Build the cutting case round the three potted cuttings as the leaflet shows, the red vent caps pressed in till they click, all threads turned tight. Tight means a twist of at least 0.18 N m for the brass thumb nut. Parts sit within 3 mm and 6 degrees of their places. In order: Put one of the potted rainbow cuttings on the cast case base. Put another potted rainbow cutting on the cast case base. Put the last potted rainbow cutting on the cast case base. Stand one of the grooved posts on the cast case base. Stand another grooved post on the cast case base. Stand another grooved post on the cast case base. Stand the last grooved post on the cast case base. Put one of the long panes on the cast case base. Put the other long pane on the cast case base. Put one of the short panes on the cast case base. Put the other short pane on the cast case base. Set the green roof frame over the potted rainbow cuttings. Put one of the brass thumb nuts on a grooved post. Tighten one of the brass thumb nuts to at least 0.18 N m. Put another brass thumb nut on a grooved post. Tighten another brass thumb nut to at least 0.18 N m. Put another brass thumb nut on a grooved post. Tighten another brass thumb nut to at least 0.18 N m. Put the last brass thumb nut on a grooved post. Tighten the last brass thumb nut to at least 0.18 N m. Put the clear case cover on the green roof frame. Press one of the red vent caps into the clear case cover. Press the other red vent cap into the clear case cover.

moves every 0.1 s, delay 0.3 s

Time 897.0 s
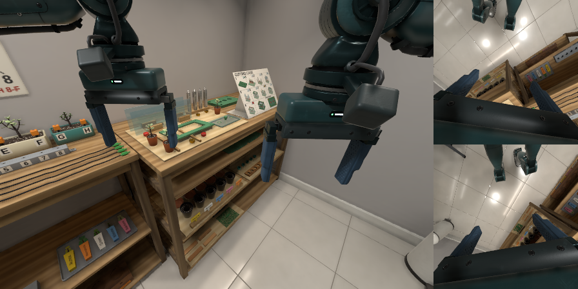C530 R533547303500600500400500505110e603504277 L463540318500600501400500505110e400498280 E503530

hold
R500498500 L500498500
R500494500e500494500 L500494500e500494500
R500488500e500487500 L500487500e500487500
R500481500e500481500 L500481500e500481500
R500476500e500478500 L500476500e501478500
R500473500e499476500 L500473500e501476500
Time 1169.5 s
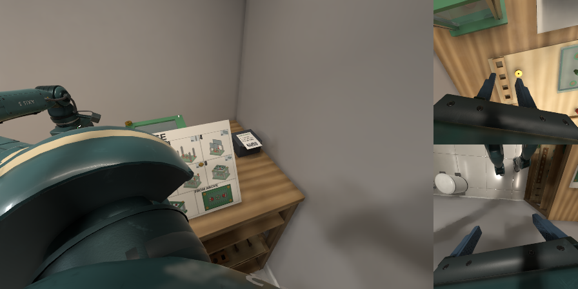C539 R577544250500600500440500580110e603502180 L377607362501600501504501400042e392532291 E553538

L495529491500493500500
L499516498
hold
L500500500500500500500
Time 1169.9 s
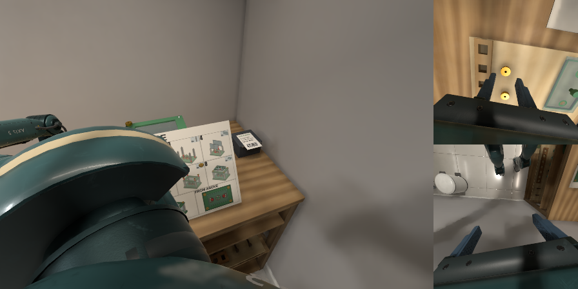C539 R577545250500600500440500580110e603502180 L373623353502600501528501404042e391539286 E553538

hold
hold
Le499511495
Re500502500 Le499523491
Le499528491
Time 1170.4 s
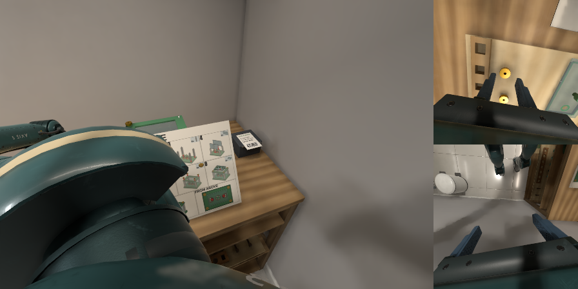C539 R577545250500600500440500580110e603502180 L373625353502600501529501404042e391539287 E553538

Le501529491
Le502530493
Le504532494
Le504527497
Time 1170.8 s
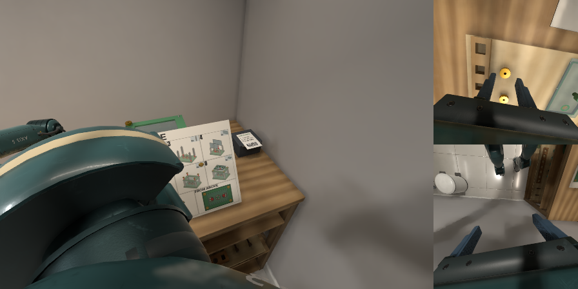C539 R578544250500600500440500580110e603502180 L373624353502600501528501404042e391549283 E553538

hold
hold
L500500500
hold
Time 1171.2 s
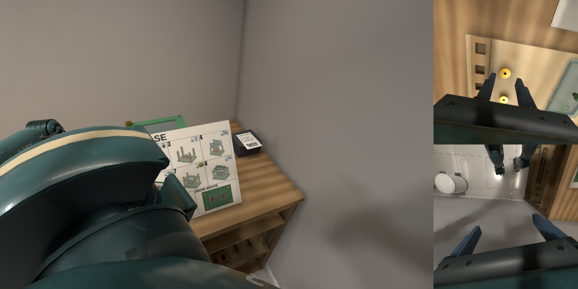C539 R577544250500600500440500580110e603502180 L373624353502600501529501404042e392559281 E553538

hold
L501507501499500500500
L501514502
L500518502
L500518501
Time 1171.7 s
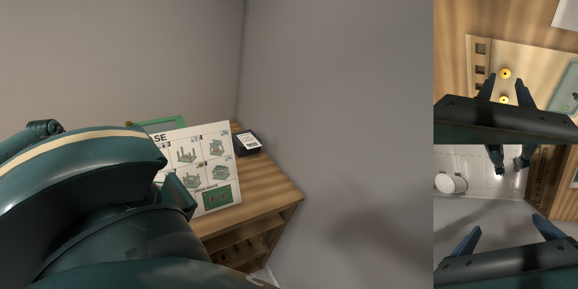C539 R577544250500600500440500580110e603502180 L373625353502600501528500404042e392559282 E553538

L500516500e503511501
L500512500
L500507499
hold
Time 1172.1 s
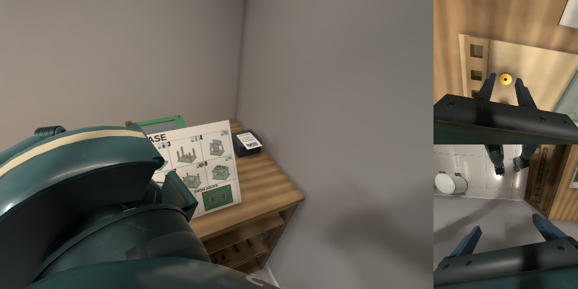C539 R577544250500600500440500580110e603502180 L373632354502600500528500404042e393562283 E553538

L500500500
L500500500500499500460
L500500500500499500460
L500500500500500500460
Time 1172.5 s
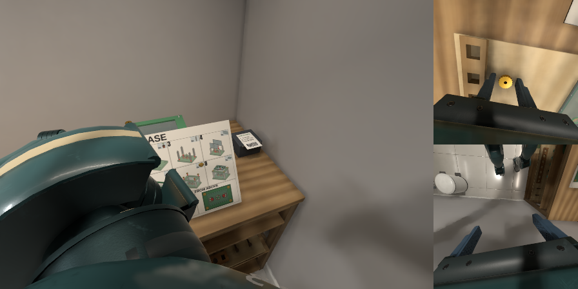C539 R577544250500600500440500580110e603502180 L373634354502600500529500404042e393564283 E553538

hold
hold
hold
hold
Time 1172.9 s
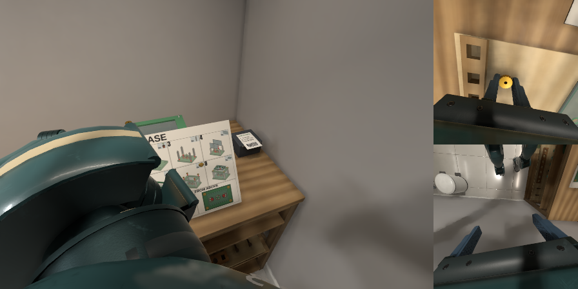C539 R577544250500600500440500580110e603502180 L373634354502600500529500404026e393564283 E553538

hold
L500490500
L501478501500499500500
L504463504500496500500
L508453508500493500500e496482501
L515449514500488500500e497482507
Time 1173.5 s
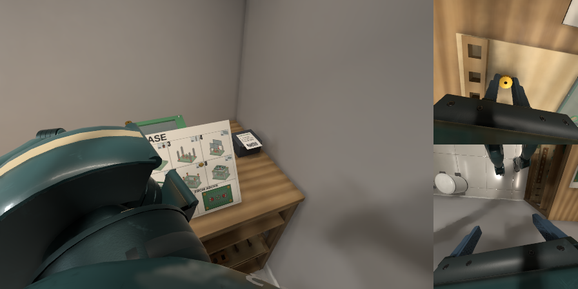C539 R577544250500600500440500580110e603502180 L373630354502600500529500404026e393561283 E553538

L521451519500482500500e498483514
L527456524500477500500e500485519
L531461528500474500500e502488525
L534467531500471500500e504490530
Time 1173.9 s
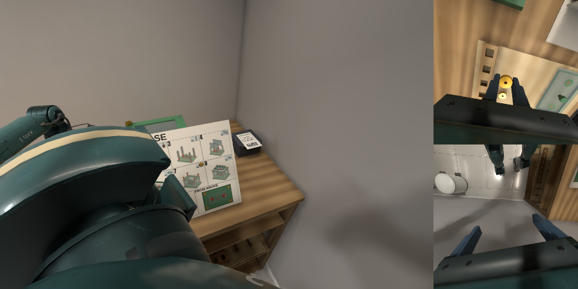C539 R577544250500600500440500580110e603502180 L378610359501600501545500411026e391554285 E553538

L537471533500469500500e506491533
L539474534500467500500
L539477535500466500500e511484538
L540481536500465500500e514484539
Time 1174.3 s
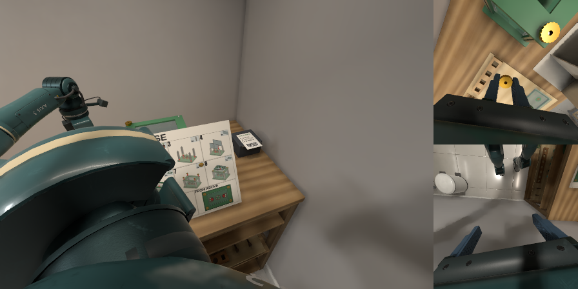C539 R578544250500600500440500580110e603502180 L392595371501600501577500436026e393549296 E553538

L541484537500464500500e517488540
L541486537500464500500e521495540
L541487537501464500500e524497540
L541487537501465500500e529498540
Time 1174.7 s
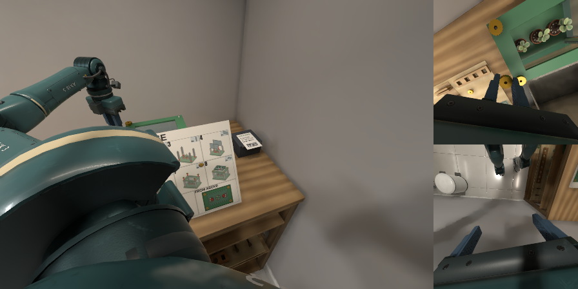C539 R577544250500600500440500580110e603502180 L408587386501600500598499480026e399544313 E553538

L541488536501465500500
L541490537500464500500
L541491537500464501500
L542493537501464501500
